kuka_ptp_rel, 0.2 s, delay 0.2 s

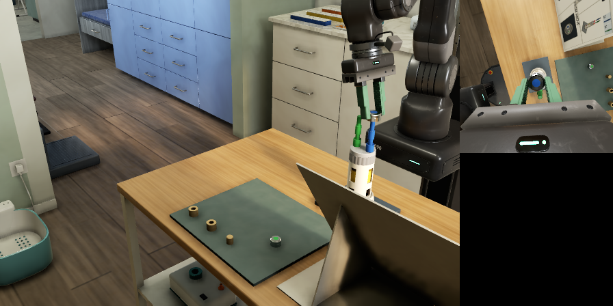R joints -17 19 88 16 66 -70, 487 127 264, 4 27 -96, 99 -14 0, 33. Torso joints 449. Base. Camera 1340 752 680, -53 -72 -45, -80 60 -3

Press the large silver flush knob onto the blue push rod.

PTP_REL {A1 0.00, A2 0.69, A3 0.59, A4 0.17, A5 -1.22, A6 -0.39}
GRIP(23.4)
